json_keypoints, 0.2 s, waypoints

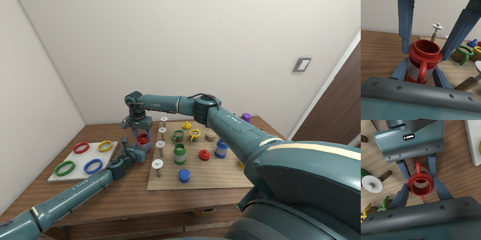R 593 -158 913, 0 0 -100, 73 69 0, 61. L 593 -157 865, 63 -71 -30, -75 -66 -1, 56. Base. Head -35 34. Camera 102 -51 1332, 68 -47 -56, -57 -82 0
{"right": {"points": [593.0, -158.4, 1032.9, 563.8, -185.8, 912.8, 622.3, -130.3, 913.0]}, "left": {"points": [516.8, -71.8, 901.0, 564.3, -182.6, 864.9, 621.7, -132.0, 865.8]}, "base": [0.0, 0.0, 0.000], "head": [-0.607, 0.592]}

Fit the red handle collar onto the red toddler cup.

{"right": {"points": [593.0, -158.4, 1026.9, 567.2, -182.5, 906.9, 618.8, -133.6, 907.0]}, "left": {"points": [516.8, -71.7, 900.9, 567.8, -179.4, 864.8, 618.1, -135.1, 865.6]}, "head": [-0.606, 0.592]}
